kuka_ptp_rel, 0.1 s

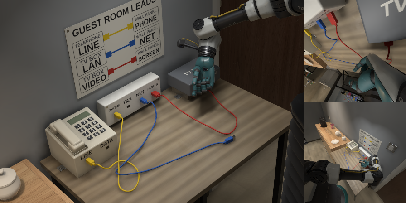R joints -18 73 70 142 -73 71, 330 -472 133, 44 89 9, 5 7 -100, 15, tips 15 25 124, 15 68 125, 6 44 74, -10 40 66, -21 39 60. Torso joints 389. Base. Camera 661 890 1070, -11 -81 -57, -98 18 -7

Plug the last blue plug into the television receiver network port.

PTP_REL {A1 1.68, A2 -1.38, A3 -0.25, A4 -1.97, A5 -1.59, A6 -5.63}
GRIP(15.2)
